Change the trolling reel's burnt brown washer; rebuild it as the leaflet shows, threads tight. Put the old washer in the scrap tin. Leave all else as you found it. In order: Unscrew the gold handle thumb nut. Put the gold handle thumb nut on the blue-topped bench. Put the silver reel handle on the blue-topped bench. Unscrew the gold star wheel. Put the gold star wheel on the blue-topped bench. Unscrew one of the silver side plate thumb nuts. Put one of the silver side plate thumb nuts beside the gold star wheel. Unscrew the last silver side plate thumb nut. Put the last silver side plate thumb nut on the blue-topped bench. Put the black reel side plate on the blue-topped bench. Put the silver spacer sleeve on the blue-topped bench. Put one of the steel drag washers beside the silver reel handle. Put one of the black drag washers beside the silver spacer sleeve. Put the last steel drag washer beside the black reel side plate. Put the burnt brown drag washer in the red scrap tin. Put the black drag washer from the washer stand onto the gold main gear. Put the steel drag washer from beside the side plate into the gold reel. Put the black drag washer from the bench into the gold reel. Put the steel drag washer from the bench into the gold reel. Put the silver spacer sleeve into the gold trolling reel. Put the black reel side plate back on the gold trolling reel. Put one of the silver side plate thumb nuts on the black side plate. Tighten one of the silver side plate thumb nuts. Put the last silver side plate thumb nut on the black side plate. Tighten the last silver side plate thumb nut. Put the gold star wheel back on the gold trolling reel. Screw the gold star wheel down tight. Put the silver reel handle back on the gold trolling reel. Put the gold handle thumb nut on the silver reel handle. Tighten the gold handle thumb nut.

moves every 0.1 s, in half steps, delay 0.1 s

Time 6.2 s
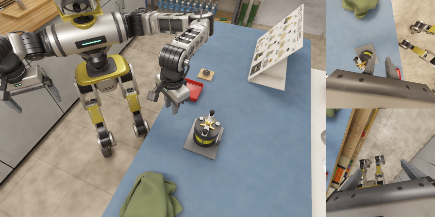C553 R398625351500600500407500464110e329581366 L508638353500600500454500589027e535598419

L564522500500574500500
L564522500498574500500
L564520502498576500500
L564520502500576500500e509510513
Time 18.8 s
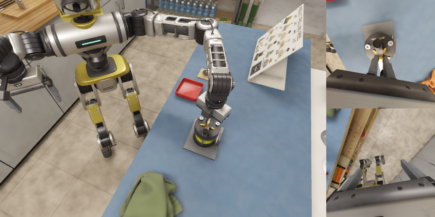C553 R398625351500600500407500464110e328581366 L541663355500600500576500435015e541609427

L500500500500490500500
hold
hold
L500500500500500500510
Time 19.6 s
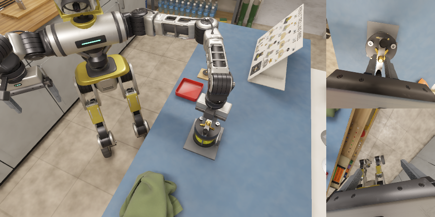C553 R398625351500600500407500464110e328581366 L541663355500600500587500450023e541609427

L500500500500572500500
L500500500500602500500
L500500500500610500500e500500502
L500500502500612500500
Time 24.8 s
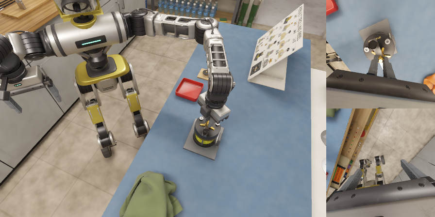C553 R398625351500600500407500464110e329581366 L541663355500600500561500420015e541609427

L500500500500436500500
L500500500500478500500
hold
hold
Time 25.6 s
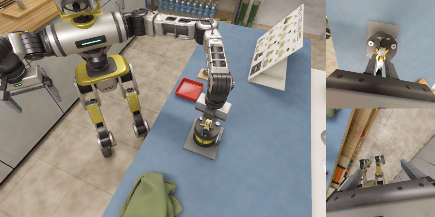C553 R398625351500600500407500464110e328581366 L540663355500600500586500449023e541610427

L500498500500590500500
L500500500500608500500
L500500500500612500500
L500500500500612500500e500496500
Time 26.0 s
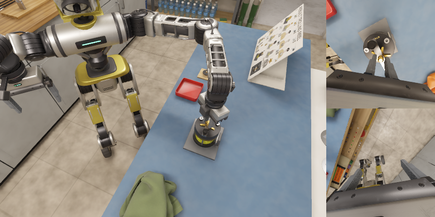C553 R398625351500600500407500464110e329582366 L540663355500600500526500403023e541610427

L500500500500612500500
L500500500500612500500
L500502502502610500500
L500500500500610500500
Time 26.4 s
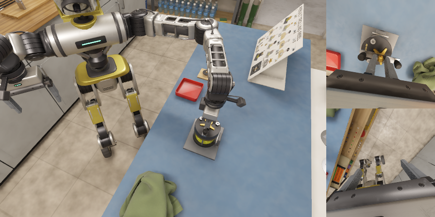C553 R398625351500600500407500464110e329582366 L540663355500600500453500412023e541610427

L500500500500612500500e500498500
L502500500500612500500
L500500500500612500500
L500500500500612500500
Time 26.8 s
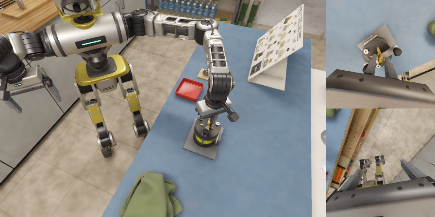C553 R398625351500600500407500464110e329581366 L541663355500600500402500478023e541610427

L500500500500612500500e500498500
L500500500500610500500
L500500500500610500500
L502502500500612500500
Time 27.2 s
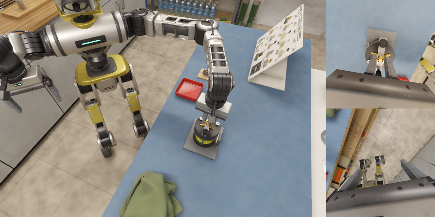C553 R398625351500600500407500464110e328581366 L540663355500600500426500567023e541611427

L502500498500612500500e498496498
L500500500500612500500
L498498500500612500500
L500500500500612500500
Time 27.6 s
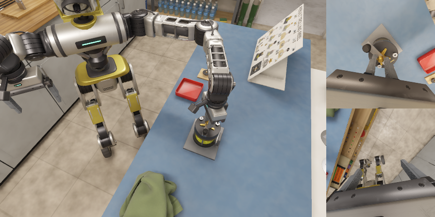C553 R398625351500600500407500464110e329582366 L541663355500600500492500600023e541611427

L500500500500604500500e500496502
L500500500500564500500
hold
hold
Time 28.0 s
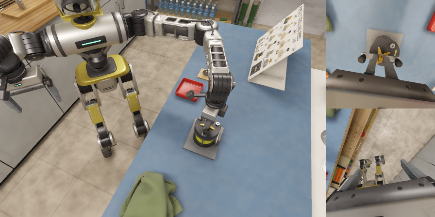C553 R398625351500600500407500464110e329581366 L541663355500600500550500586023e541611427

hold
L500500500500500500487
hold
hold
hold
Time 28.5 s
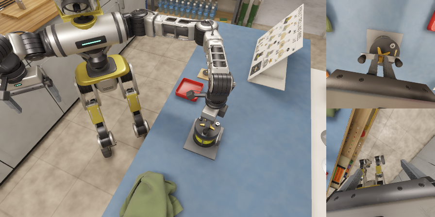C553 R398625351500600500407500464110e329582366 L541663355500600500550500586015e541611427

L500500500500472500500
L500500500500426500495
L500500500500394500500
L500500500500386500500e500494500
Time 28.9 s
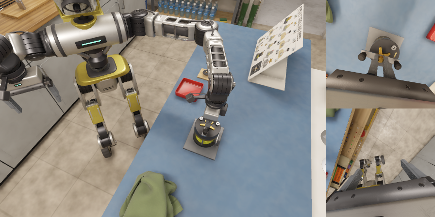C553 R398625351500600500407500464110e329582366 L541663355500600500515500599015e541612427

L500500500500384498500
L500500500500384498500
L500500500500384500500
L500500500500384500500e500498502
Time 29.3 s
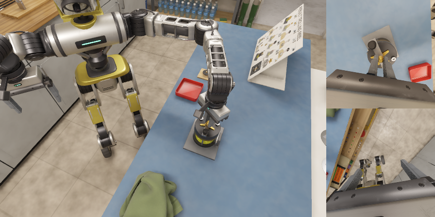C553 R398625351500600500407500464110e329581366 L541663355500600500442500581015e541611427

L500500502500384500500
L500500502500384500500
L500500502500384500500e500494500
L500500502500382500500
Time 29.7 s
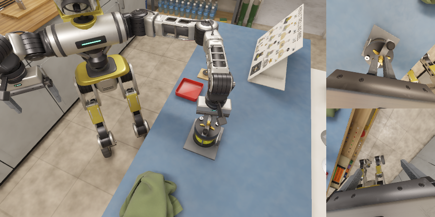C553 R398625351500600500407500464110e329581366 L541663355500600500400500506015e541611427

L498500500500382500500
L498500500500384500500
L498500500500384500500e500496502
L498500500500384500500
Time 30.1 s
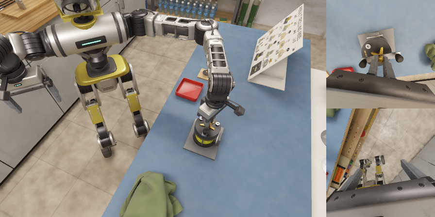C553 R398625351500600500407500464110e329582366 L541663355500600500433500425015e541611427

L498500500500384500500
L498500500500384500500e500496502
L498500500500384500500
L500500500500384500500
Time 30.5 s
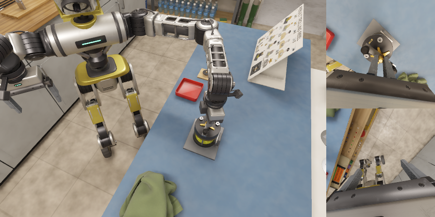C553 R398625351500600500407500464110e329581366 L541663355500600500516500401015e541610427

L500498500500410500500e498494498
L500496500500458500500
L500494500
hold
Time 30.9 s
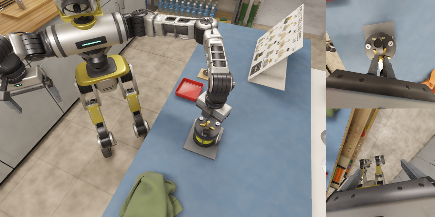C553 R398625351500600500407500464110e329582366 L541663355500600501571500430015e540609427

hold
hold
L500484500
L500468500
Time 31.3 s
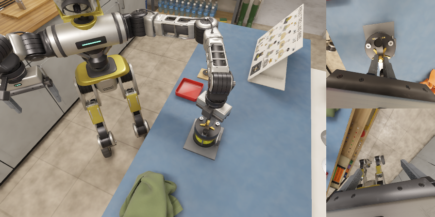C553 R398625351500600500407500464110e329582366 L541662355500600501571500430015e541609427

L500460500
L502460504500504500500
L512466525500514500500
L523472552500524500500
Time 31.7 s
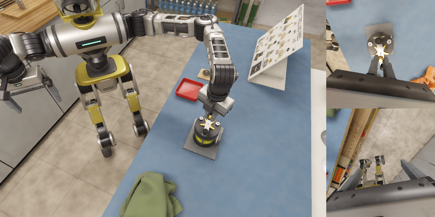C553 R398625351500600500407500464110e329582366 L541653356500600500569500428015e540606427

L535484575500530500500
L542496590500532500500
L544500596500534500500
L543500598502534500500e514510592
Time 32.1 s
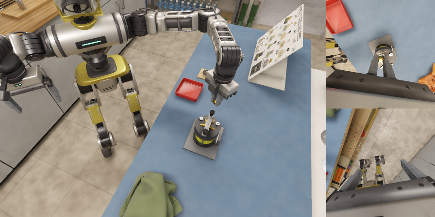C553 R398625351500600500407500464110e329582366 L549651373501600499551499414015e545607442

L544500596502532502500e506508589
L546500596502532502500
L546500596502534500500
L544500596500534500500
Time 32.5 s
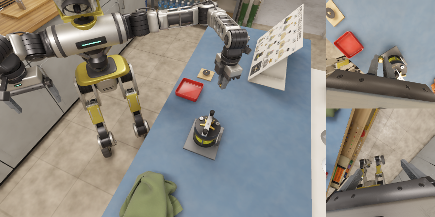C553 R398625351500600500407500464110e329582366 L559651395500600500527500404015e547610463

L544506594500534500500
L542512590502536500500
L537526580502536498500
L530542567500536498500
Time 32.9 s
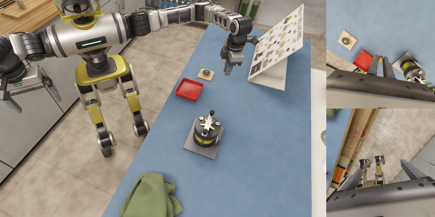C553 R398625351500600500407500464110e329582366 L568653416500600500500500400015e544615479

L524562550500536500500
L517578534500536500500
L510592519500536500500
L503600508500536500500
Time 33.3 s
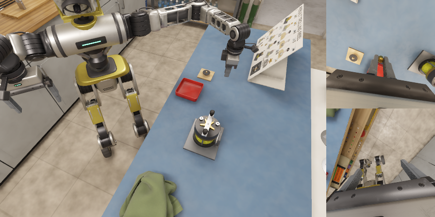C553 R398625351500600500407500464110e329582366 L573668426500600500473500404015e541619489

L502604502500534498500
L500600498500532498500
L500584498500526500500
L500562500498518500500
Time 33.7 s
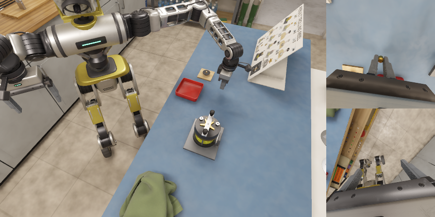C553 R398625351500600500407500464110e329582366 L573692426500600501447501415015e541619488

L500538500498510500500
L500522500
L500510500
hold
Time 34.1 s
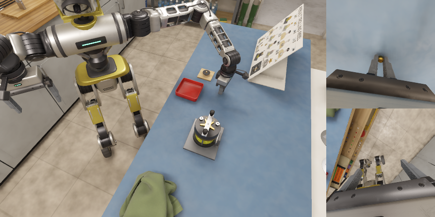C553 R398625351500600500407500464110e329582366 L573698426500600500444500417015e542619487

hold
L500500500500500500512
hold
hold
hold
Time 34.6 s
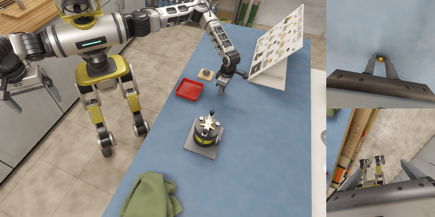C553 R398625351500600500407500464110e329582366 L573698426500600500444500417027e542619487

L500488500
L500468500500502500500
L500442500500510500500
L500420500500522500500
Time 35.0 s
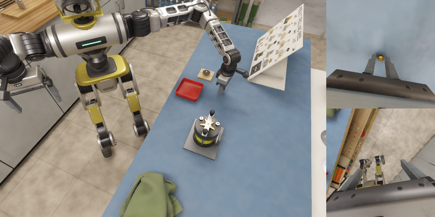C553 R398625351500600500407500464110e329582366 L573695426500600500443500418027e541619488

L498406500500530500500
L498402498502534500500
L497406492502536500500
L493416483500536500500
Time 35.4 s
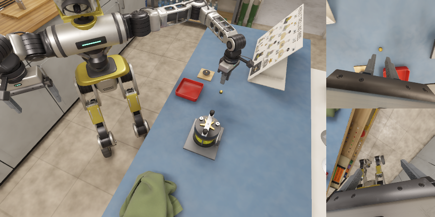C553 R398625351500600500407500464110e329582366 L573675426501600500427500431027e540618491

L486428473500536500504
L482442460502534500500
L477456446502534502500
L470470433500534502500
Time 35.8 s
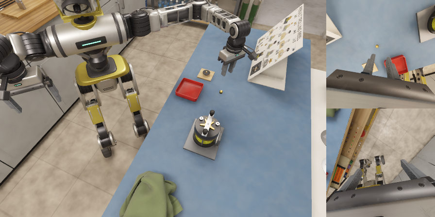C553 R398625351500600500407500464110e329582366 L570657419501600500410500457031e543616483

L465482423500536500500e518480439
L460492414500536500500e514476433
L458500410500534500500e512476429
L458502408500534500500e507476422
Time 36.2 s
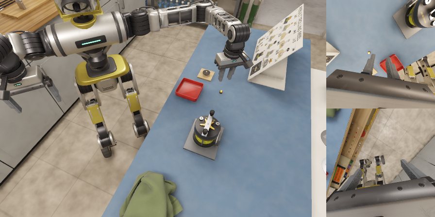C553 R398625351500600500407500464110e329581366 L563654403500600500402500480031e546613472

L458500408500534500500e503478418
L458496408498534500500e499486418
L456500408498534500500e494486413
L458502408500534500500
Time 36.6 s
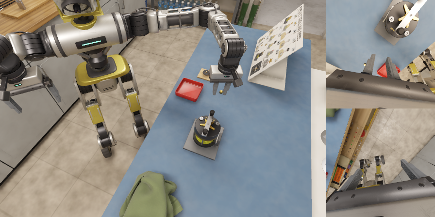C553 R398625351500600500407500464110e329581366 L553654383500600500400500506031e547608454

L458500408500534500500
L460500410498532500500
L466500427498528500500
L476500450498520500500
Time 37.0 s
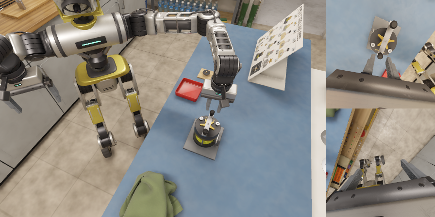C553 R398625351500600500407500464110e329582366 L544654362500600500405500532031e543606434

L487500471498510500500
L495500488500504500500
hold
hold
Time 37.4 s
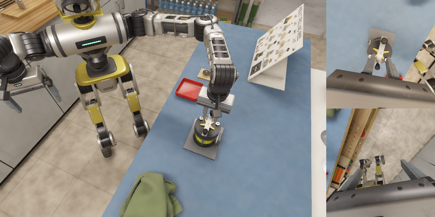C553 R398625351500600500407500464110e329582366 L540654355500600500409500541031e540606426

hold
hold
L500518500
L500536502
L502544502
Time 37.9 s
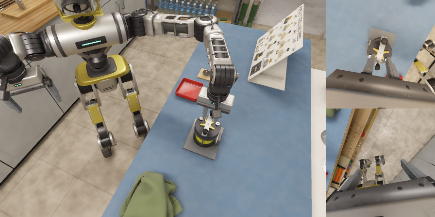C553 R398625351500600500407500464110e329582366 L540655355500600500409500541031e540607427

L502540500
L500530500
L500518500
L500508500
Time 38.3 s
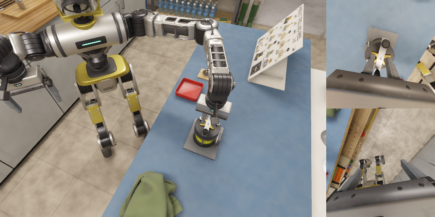C553 R398625351500600500407500464110e329582366 L541664355500600500409500541031e541610427

L500502500
L500500500498500498481
hold
L500500500500500500500
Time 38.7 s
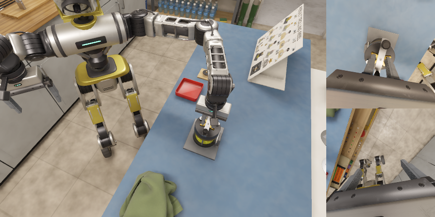C553 R398625351500600500407500464110e329582366 L541665355500600500409500541017e541611427

hold
hold
hold
L500484500
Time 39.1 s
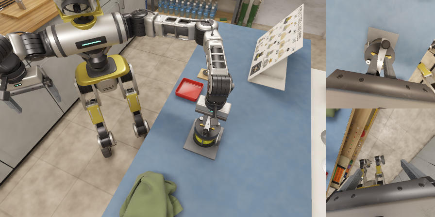C553 R398625351500600500407500464110e329582366 L541665355500600500409500541018e541611427

L498468500e498480500
L488460499
L474462498
L442476493
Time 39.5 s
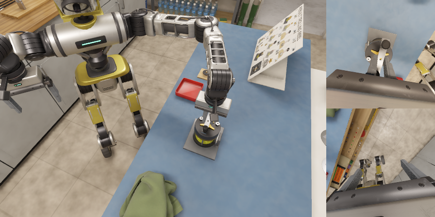C553 R398625351500600500407500464110e329581366 L539658355500600500409501541018e541608427

L415488488
L401496489
L399502489e483492470
L401514489e479496464
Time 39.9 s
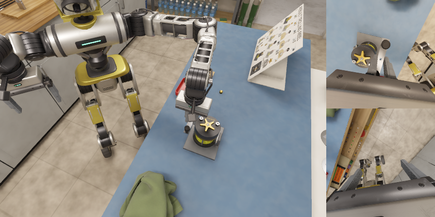C553 R398625351500600500407500464110e329582366 L520656353501600500409501541018e538606423

L405528489e479506464
L421554491e481518466
L440574493e484528472
L464590495e491538483
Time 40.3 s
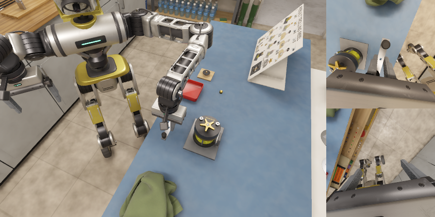C553 R398625351500600500407500464110e329581366 L501665350501600500409501541018e534607415

L484598499e495542490
L494600499e497544490
L500596498e493544491
L502578500
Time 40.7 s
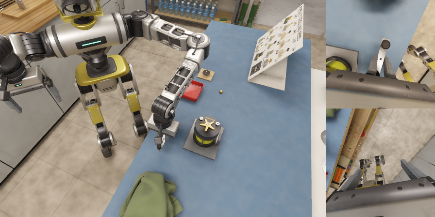C553 R398625351500600500407500464110e329582366 L497687350500600500409500541018e532616412

L500558502
L500536500
L500520500
hold
